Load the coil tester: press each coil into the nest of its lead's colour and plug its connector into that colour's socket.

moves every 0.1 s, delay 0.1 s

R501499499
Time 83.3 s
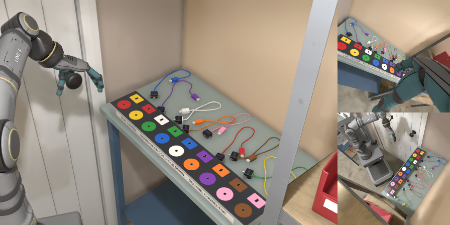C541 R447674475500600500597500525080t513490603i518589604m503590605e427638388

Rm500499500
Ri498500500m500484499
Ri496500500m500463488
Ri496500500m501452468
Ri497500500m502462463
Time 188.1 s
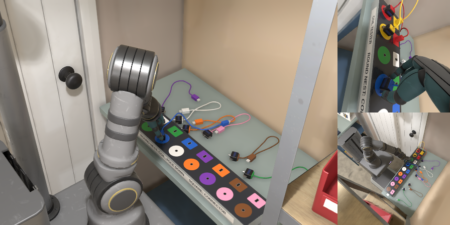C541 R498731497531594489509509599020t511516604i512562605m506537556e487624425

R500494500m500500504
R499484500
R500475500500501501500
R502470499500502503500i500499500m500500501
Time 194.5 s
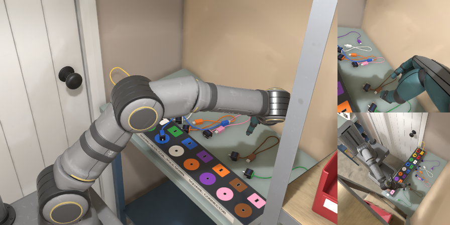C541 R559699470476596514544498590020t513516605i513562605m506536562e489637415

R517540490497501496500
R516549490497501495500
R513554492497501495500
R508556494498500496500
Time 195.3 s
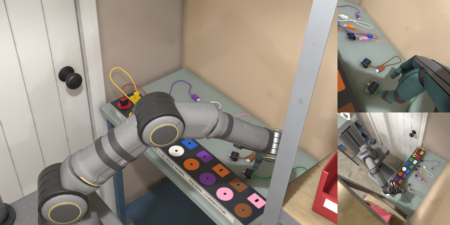C541 R566729466482598510544498590020t513516605i513562605m506536562e499647415

R500511500
R500503500
hold
R500499500500499500500
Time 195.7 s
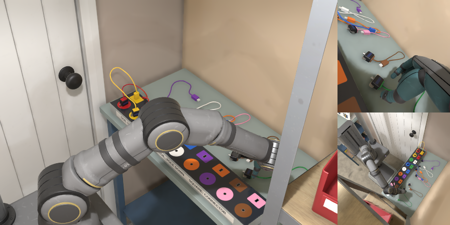C541 R566735465483598510544498590020t513516605i513562605m506536562e501649415

hold
hold
hold
R498503502501501501500t500501500
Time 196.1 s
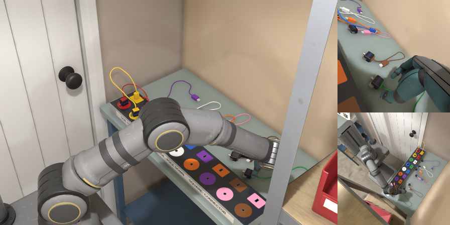C541 R566735465483598510544498590020t513516605i513562605m506536562e501649415

R496507504501501503500
R495512506501502505500
R495516506501502505500
R497516505500502504500
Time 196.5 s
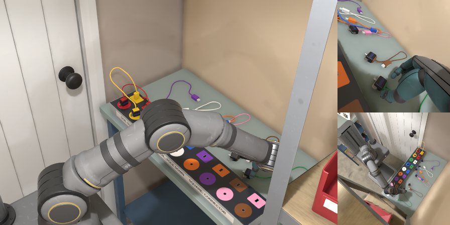C541 R564737467479597511545499589020t513517605i513562605m506536562e502651415

R498515503
R499510502
R499507501
hold
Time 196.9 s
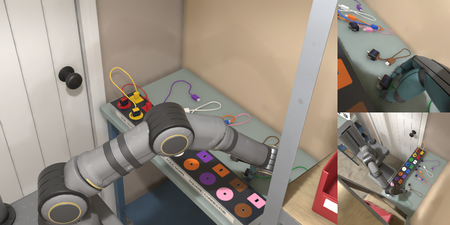C541 R564742468477597512546500589020t513517605i513562605m506536562e504653416

hold
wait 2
Rt500505500i500495500
hold
Rt500505500i500495500
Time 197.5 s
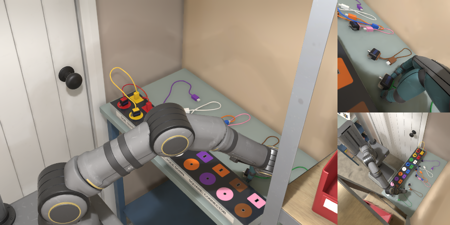C541 R563743468477597512546500589019t513517605i513561605m506536562e504654416

Rt500505500i500495500
Rt500505500i500495500
Rt500502499i500497499
Rt500506498i501493498m500500499
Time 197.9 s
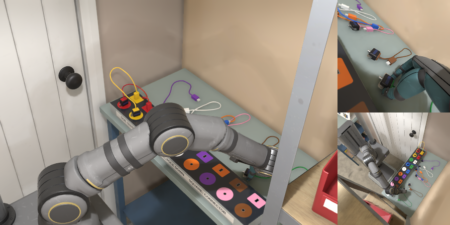C541 R563743468477597512546500589012t513522605i512557606m506536562e504654416

Rt501510497i502490497m500500497
hold
Rt501511497i502490497m500500497
Rm500500497
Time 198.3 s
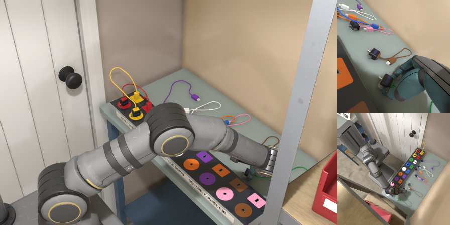C541 R563743468477597512546500589011t513523604i513556605m506536559e504654416

Rt501510498
hold
Rm500500497
hold
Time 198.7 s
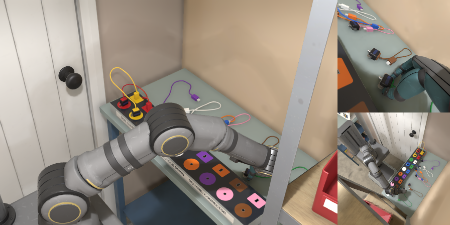C541 R563743468477597512546500589011t513523604i514556605m506536557e504654416

hold
R500487500m500501498
R500473500
R500454500500500499500
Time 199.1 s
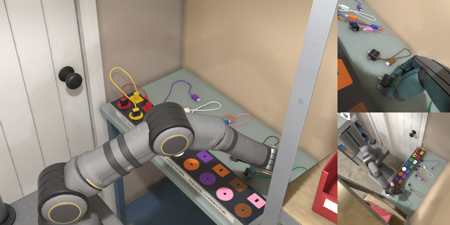C541 R564741468477597512546500589011t513523604i514556605m506537554e504653416

R501441499500499498500
R501432499500499496500
R502429499499498494500
R502428499499497492500
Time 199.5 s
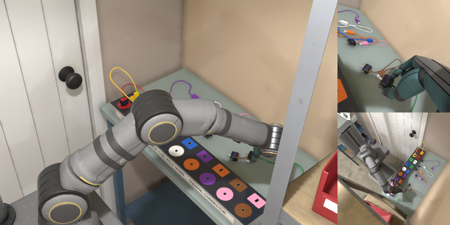C541 R564722468480597511546499589011t513523604i514556605m506537553e498645416

R503428499499497490500
R505429499498496489500
R507430498498496488500
R510431498498496487500
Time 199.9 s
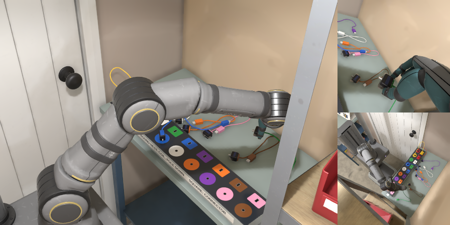C541 R566698468491599509542495591011t513523604i514556605m506537553e490637414

R511432499498496486500
R512432502498496486500t502511497i500491498m500501499
R511434508498496486500
R503443523498496486500
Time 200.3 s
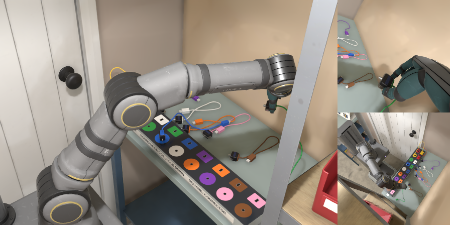C541 R570675468506600507536491593011t513523604i513556605m506538553e486634414

R492455538498496486500
R479470550498496486500
R469482555499495486500
R462492557499495486500
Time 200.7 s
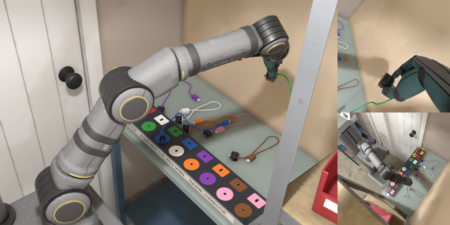C541 R567661480522597505530488595011t514523604i512556605m506538552e484633418

R458497556499495486500t500509498i502489497
R456499555498496486500
R455500554498496486500
R453500553498496486500
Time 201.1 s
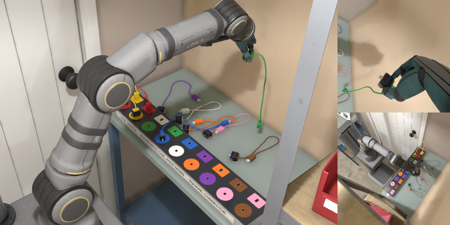C541 R554660498537593504523486596011t514523604i513556605m506538552e474629421

R453500552499495486500
R452500551499495486500
R452500551499495486500
R451500551498496486500
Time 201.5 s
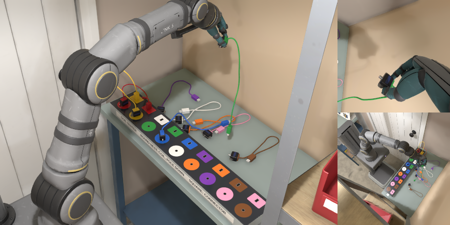C541 R539660516551586505516485598011t514523604i513556605m506538552e466628425

R451501551498496486500
R451501551498496486500e478510528
R451502550499495486500
R451505549499495486500
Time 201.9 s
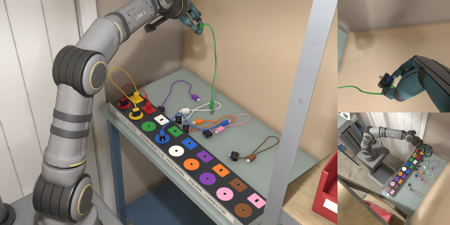C541 R523660533564577505509485598011t514523604i513556605m506538552e460630432

R451510547499495486500
R453521541499495486500
R455532532499495486500
R464545514499496486500
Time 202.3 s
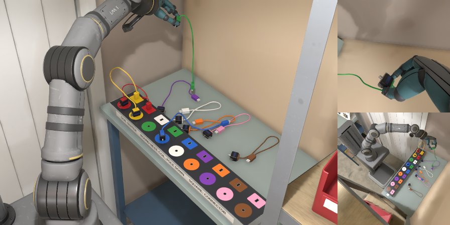C541 R507664548575566508501486599011t514523604i513556605m506538552e453635442

R473554495499495486500
R481557475499495487500
R486555463498495488500
R489542462499496490500e431522494
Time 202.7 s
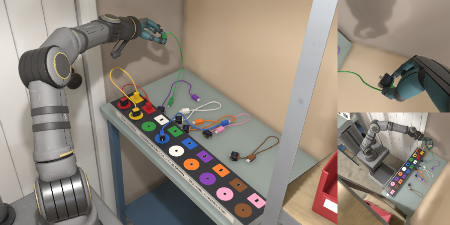C541 R498682547584553512494488599011t514523604i513556605m506538552e439637444

R492527468500497493500
R496516472500499495500e456521494
R497513474500500496500t499510497e487498488
R498515475500499495500e508481485
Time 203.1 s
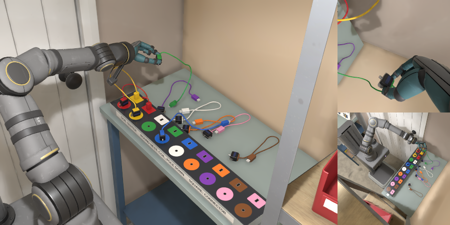C541 R495691537588545514489490599011t514523604i513556605m506538552e418645442

R494522468500498494500e514476482
R490529458499497492500
R486536449499497491500
R485541446499497491500
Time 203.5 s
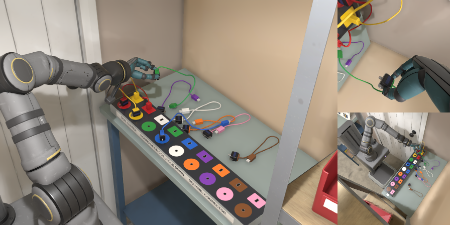C541 R493699525591538516487491599011t513523604i513556605m506538552e422638436

R487548455498498492500e486510502
R489555467498499493500e477526516
R494554481498501495500e476536525
R497549491498502496500e481537526
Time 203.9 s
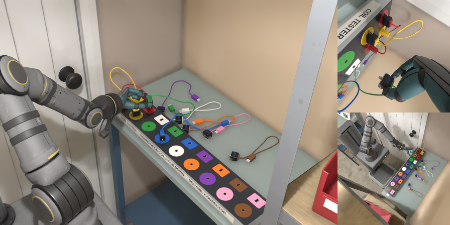C541 R488715512594530518483494598011t513523604i513556605m506538552e418639436

R500534497e488527519
hold
hold
hold
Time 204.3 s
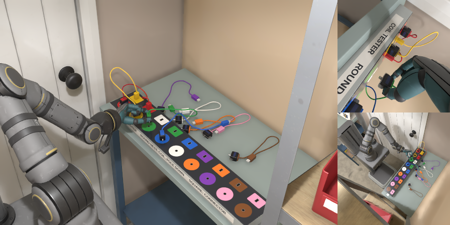C541 R487726510595527516485496599011t513523604i513556605m506538552e413649443

hold
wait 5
R501503499499500500500
R501506499497500500500
R501508499
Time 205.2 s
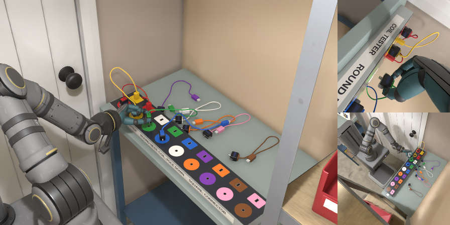C541 R487726510595528516485496599011t513523604i513556605m506538552e413650443

R501508500498501500500
R501507500
R501507500
R501506499
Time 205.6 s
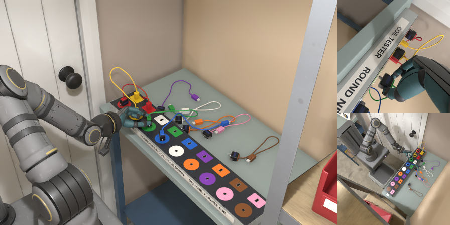C541 R488729510595528514486499599011t513523604i513556605m506538552e413651444

R501505499500500501500
R501503499499500507500
R501501500497500515500
R502498500496500521500
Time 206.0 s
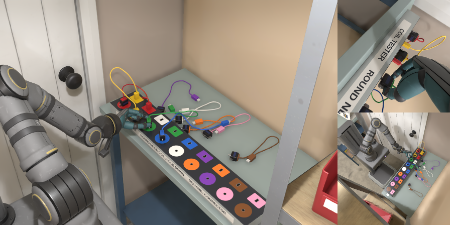C541 R487731510594532514486499599011t513523604i513556605m506538552e413652445

R502497500496499524500t501510498e532467490
R503497499496500524500
R503497499496500524500
R503498500496500524500
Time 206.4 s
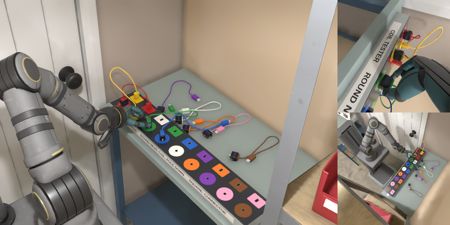C541 R487731510582556512486500599011t512523604i513556605m506538552e423642442

R503497500497500524500
R503497500497500525500
R504498500496500524500
R504498500496500523500
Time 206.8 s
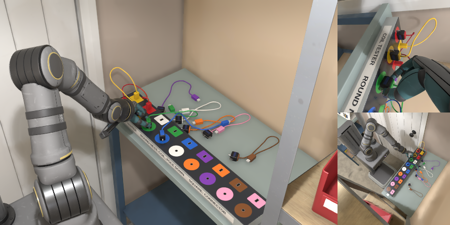C541 R487731510564576509486500599011t512523604i513556605m506538552e437633438

R504498500496500522500t503510498
R504498500497500522500
R505498500497500522500
R504497500498499518500
